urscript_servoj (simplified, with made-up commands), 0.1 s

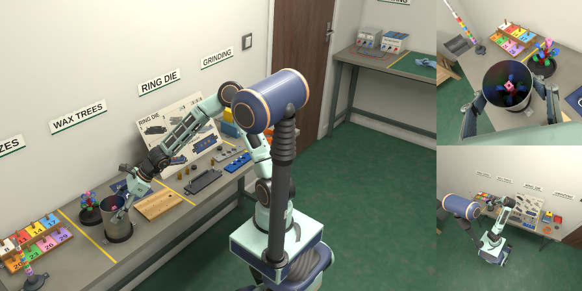R joints 19 40 57 116 115 -4 21, 512 367 123, 34 63 -70, 88 -47 0, 97. Torso joints 290. Base. Camera -562 857 1135, 59 -59 -55, -72 -69 -3
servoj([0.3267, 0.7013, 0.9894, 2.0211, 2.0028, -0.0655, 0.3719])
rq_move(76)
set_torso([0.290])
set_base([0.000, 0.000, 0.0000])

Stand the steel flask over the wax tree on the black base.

servoj([0.2943, 0.6910, 0.9409, 2.0261, 1.9975, -0.0346, 0.3850])
rq_move(99)
set_base([0.000, 0.000, 0.0001])
